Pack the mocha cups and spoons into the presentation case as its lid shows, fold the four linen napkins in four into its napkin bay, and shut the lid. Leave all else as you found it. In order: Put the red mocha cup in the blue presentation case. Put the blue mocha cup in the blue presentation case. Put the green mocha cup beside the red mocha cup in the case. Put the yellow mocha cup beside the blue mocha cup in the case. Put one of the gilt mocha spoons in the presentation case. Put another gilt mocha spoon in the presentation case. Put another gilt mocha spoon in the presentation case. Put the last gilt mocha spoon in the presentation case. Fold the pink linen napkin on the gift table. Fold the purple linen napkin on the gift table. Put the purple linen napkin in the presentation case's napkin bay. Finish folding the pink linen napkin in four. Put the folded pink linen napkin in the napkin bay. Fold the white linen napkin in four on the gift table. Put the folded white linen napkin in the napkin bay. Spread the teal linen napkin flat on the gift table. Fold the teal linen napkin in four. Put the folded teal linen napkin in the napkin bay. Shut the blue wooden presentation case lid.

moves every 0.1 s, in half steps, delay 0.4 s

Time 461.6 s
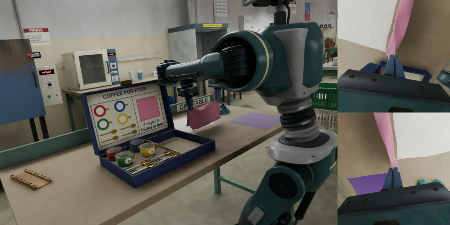C514 R566577609492599493434500575002e641505591 L525577572508599507566500425002e499518496

hold
hold
hold
R498500496 L500500497
R498500493 L498500493
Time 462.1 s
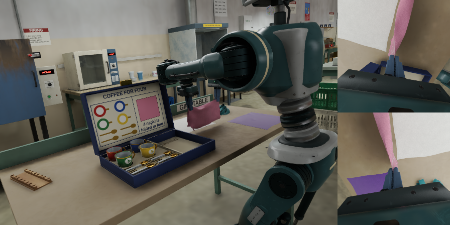C514 R566576609492599493434500575002e641505591 L524577572508599507566500425002e499518496

R495500486 L492500487
R493500482 L491502481
R490500480 L491502478
R490500480 L489502477
R491502478 L488500479
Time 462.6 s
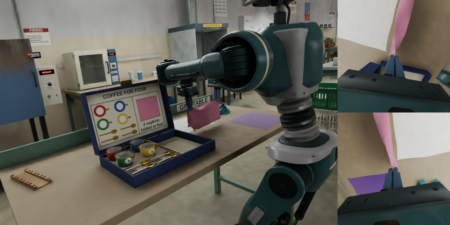C514 R566577608492599493434500575002e641505591 L524577571508599507566500425002e499518495

R491502481 L490500480
R493500485 L492500484
R496500492 L496500489
R498500496
hold
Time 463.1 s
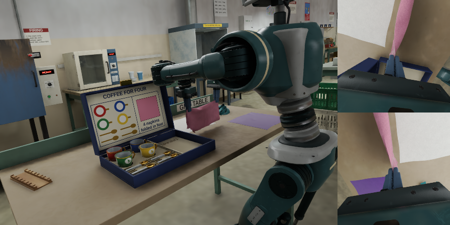C514 R564577603492599493434500575002e640505591 L522577566508599507566500425002e494518491

hold
L500500500
hold
hold
R500504500 L500504500
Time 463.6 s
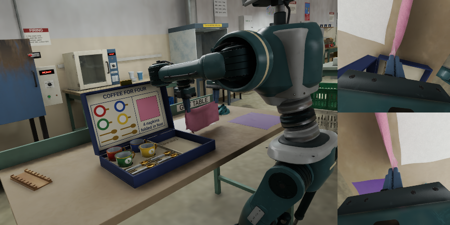C514 R563577601492599493434500575002e639505591 L520577564508599507566500425002e492518489

R501508498 L501508498503500500500
R502516497503500502500 L502516497503500502500
R505524496504500505500 L504524495505500504500
R506528495505500506500e513506500 L505528494506500505500
R509528492506500505500e516504499 L507528490506498505500
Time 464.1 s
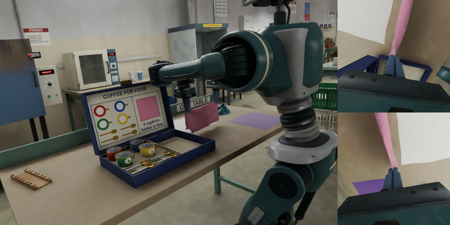C514 R563577601492599493434500575002e639505591 L520577564508599507566500425002e492518489

R511522486508500506500e518504499 L511524488507500508500
R516520482507500508500e530502497 L515520483507500508500
R519516481507500508500 L517518480507500508500
R517514480508500506500 L517514480508500506500
R517516480508500506500 L518514479508500506500
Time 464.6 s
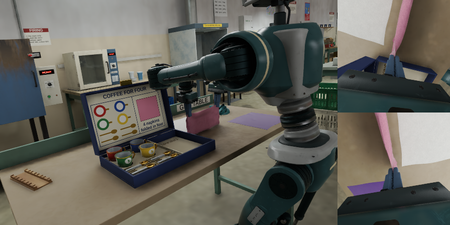C514 R564583599488599497434494575002e642507591 L522583562505599511566505425002e490521486

R517516480510500507500 L518516479507500508500
R518516479508500509500 L517516480508500509500
R518516479507500508500 L517516480510500507500
R519516481508500506500 L517516480508500506500
R519516481508500506500 L517518480507500508500
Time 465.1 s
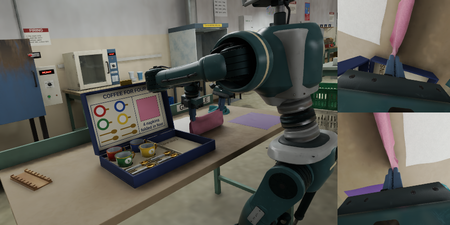C514 R568587594482598504435485574002e649508590 L526587557499598518565515426002e488522483

R517518480508500506500 L517518480507500508500
R517518480508500506500 L517516480507500508500
R517516480508500509500 L517516480507500508500
R517516480508500509500 L517518480510500507500
R519516481508500506500 L517518480510500507500
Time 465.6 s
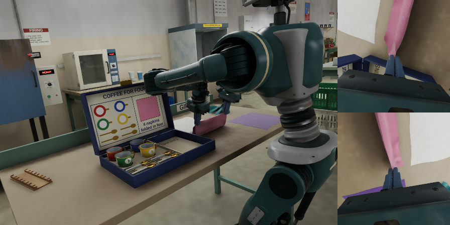C514 R573591589475596511436475573002e656510588 L531592552492596526564525427002e487525481

R519518481508500506500 L517516480507500508500
R519518481508500506500 L519516481505500506500e505506506
R518518479506500505500 L520518480505500506500
R517516480505500506500 L517518480506500505500
R517516480505500506500 L517516480506500505500
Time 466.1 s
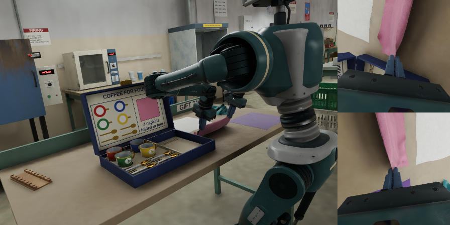C514 R578596584469593518438466571002e662513587 L535596547486593533562535429002e487528480

R518518479506500505500 L518516479505500506500
R517518480506500505500 L518518479505500506500
R517518480505500504500 L517518480506500505500
R517516480505500504500 L516516482505500504500
R513512485505500504500 L513512485504500505500
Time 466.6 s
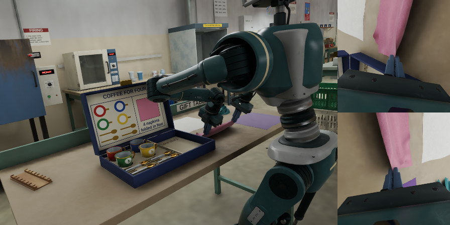C514 R582600578464590524440458568002e667517584 L540600541481590538560541432002e489531481

R510508490 L510510490
R505504496502500501500e502496501 L505506494502500501500
R501502498
hold
hold
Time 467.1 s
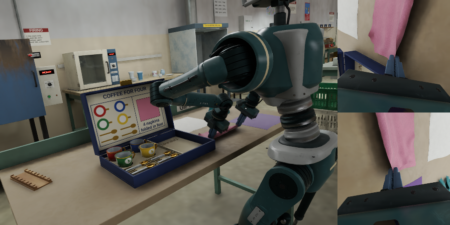C514 R587604573461588528442453566002e670520583 L545604536477588542558547434002e491536482

R502504501500500500516 L500504500500500500516
R500508500 L500506500
R500506500 L500506500
hold
hold
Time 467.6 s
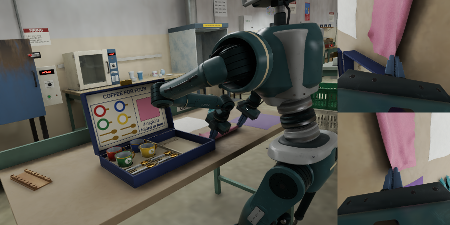C514 R587605573460587529442452566002e669520583 L545605535477587543558548434002e492536482

hold
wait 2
R502502497 L502500497
R505502494498500499500 L506502495498500499500
R512504487495500496500 L511504488495500496500
R516506482494500495500 L516506482494500495500
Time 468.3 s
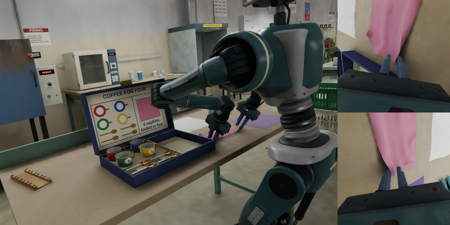C514 R587606573460587529442452566018e669521583 L545606535477587543558548434018e492537482

R518506479494500495500 L518506479494500495500
R518502479495500494500 L518504479495500494500
R513494485495500494500 L513494485495500494500
R507484490492500494500 L507482490492500494500
R504474495492500494500 L504472495492500494500
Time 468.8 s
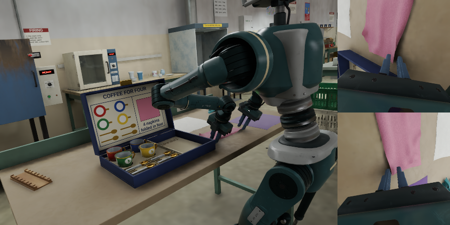C514 R590607570462589526441456567018e670521582 L548607532479589540559544432018e492538482

R500468500490500493536 L500468500493500492536
R494464508488500489500 L494466508488500489500
R485462517485500487500 L485462517483500485500
R482460521482500484500 L482460521482500484500
R479458522480500483500 L481458523480500483500
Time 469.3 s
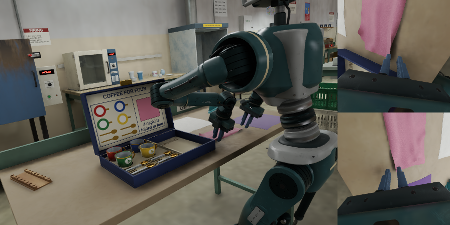C514 R593603567468592520439463570018e672519581 L550603529484593535561537430018e491537481

R479460522480500483500 L481458523480500483500
R480462520482500484500 L481462523482500484500
R484470515484500488500 L487472518487500488500
R490480510490500493500 L493480510492500491500
R498492503495500496500 L496490505
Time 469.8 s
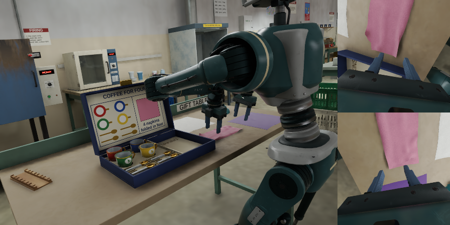C514 R589593571480598506435483574054e669513584 L546593534497598520565517426054e487529480

hold
R500500500
hold
L500500500500498500500
R501502496501496498500 L499502504500494500500
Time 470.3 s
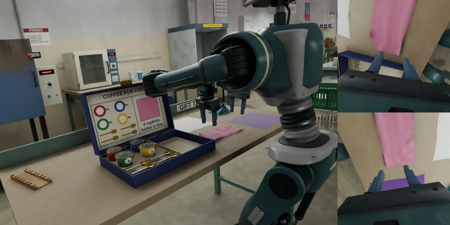C514 R586587574488599496434495575054e663510586 L543587537505599511566505425054e486526480

R502504491502490497500 L496504512498490499500
R505508484502482497500 L492506521496482499500
R507510478504474495500 L487508528496474499500
R506510475505468494500 L486510532494468501500
R506510472503466492500 L485510537494466501500
R506512472503466492500 L485510537496466499500
R506512472505468494500 L485510537496466499500
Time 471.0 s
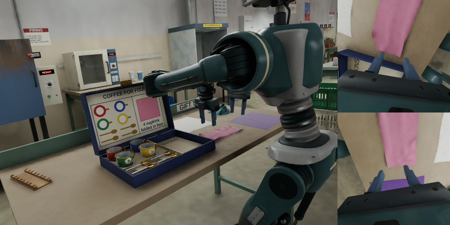C514 R586588573490599497429495570054e662510586 L543588540504599510571504430054e487526481

R505510474505468494500e474498508 L485510537496466499500
R502510474505466494500e470494507 L491510536494466501500
R496510475506466495500 L498510533496468502500
R491510476507466498500 L503510532497468500500
R487510478506468499500 L506510532497466500500
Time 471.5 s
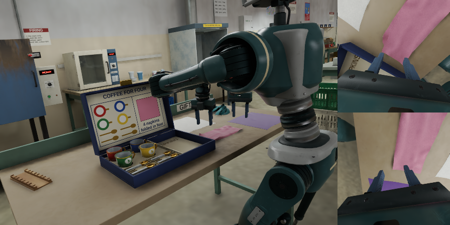C514 R588591565497600498411498546054e657511588 L539591549502600506589501455054e492528486

R484510478506468499500 L507512530497466500500
R483510480507466500500 L510510530497466500500
R484512478507466500500 L510510530497466500500
R484512478507466500500 L510510530496468499500
R480512480507466500500 L511510528496468499500
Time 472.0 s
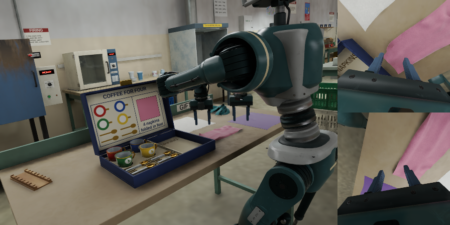C514 R586594559500600504401499513054e646511590 L539594559501600501599499487054e501530495

R477512483507468500500 L514512525497466500500
R474512488507468500500e456500500 L517514520497466500500
R472514494507466500500e457498498 L521514515496468499500
R470514497506466502500 L523514512496468499500
R467516498506468502500 L526516509497466500500
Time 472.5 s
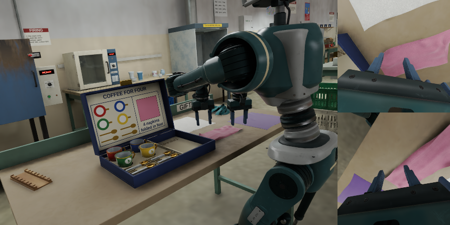C514 R582596553498600510401499485054e638512591 L541596566501600498599499515054e508531500

R464516501506468502500 L527518507498466499500
R465518507505468504500 L528520503497468498500
R467518511505470504500 L527518497497470498500
R474514511505476504500 L524514495498478499500
R481508509503484502500 L516510495498486499500
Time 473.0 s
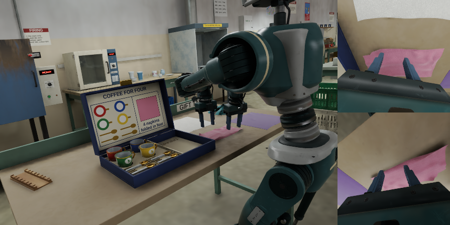C514 R574600552493599514410500456054e627513591 L547600570503600494590500544054e517533504

R489504504 L507506498
L503502500500498500500
R500500500
hold
hold
